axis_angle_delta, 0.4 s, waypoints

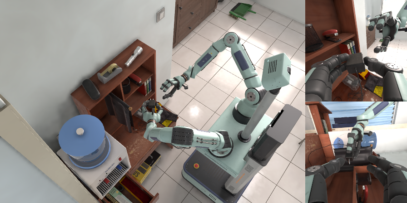R 563 133 1066, 14 99 1, 12 -3 99, 65, tips 0 -45 176, 15 43 178, -15 43 178. L 577 254 1043, 61 -72 -32, -78 -62 -10, 39, tips 0 31 176, 15 -29 177, -15 -32 178. Camera -78 971 2614, 36 -40 -84, -76 -65 -2

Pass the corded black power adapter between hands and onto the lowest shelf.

right position: 0.7 1.5 0.4; rotation: -0.24 -0.97 0.09 7.1; gripper: 6.6; thumb: 0.0 0.0 0.0; index: 0.0 0.0 0.0; middle: 0.0 0.0 0.0
left position: -0.7 -0.8 3.5; rotation: -0.07 -0.04 -1.00 5.6; gripper: 2.4; thumb: 0.0 -2.4 -0.9; index: 0.0 1.7 -0.5; middle: 0.0 2.0 -0.6
